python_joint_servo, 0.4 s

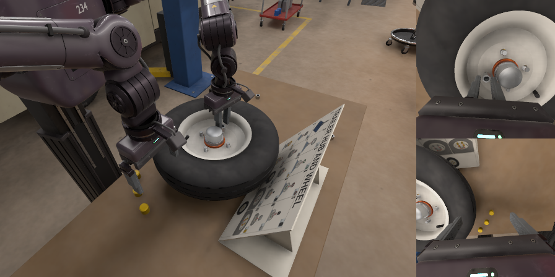R joints 128 44 -125 124 -69 19 0, 396 -180 249, -1 1 -100, -25 -97 -1, 110. L joints 105 26 -116 101 -69 10 -47, 469 102 169, -1 0 -100, -50 -87 1, 23. Torso joints 785. Base. Camera 624 -442 664, -25 66 -71, 95 32 -4
right.servo_j([2.241, 0.766, -2.179, 2.172, -1.208, 0.333, 0.001])
right.gripper.move(0.110)
left.servo_j([1.837, 0.461, -2.021, 1.755, -1.206, 0.180, -0.821])
left.gripper.move(0.023)
torso.move(0.785)
base.move(0.000, 0.000, 0.000)

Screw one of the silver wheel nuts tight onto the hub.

left.servo_j([1.791, 0.483, -1.963, 1.752, -1.246, 0.143, 0.121])
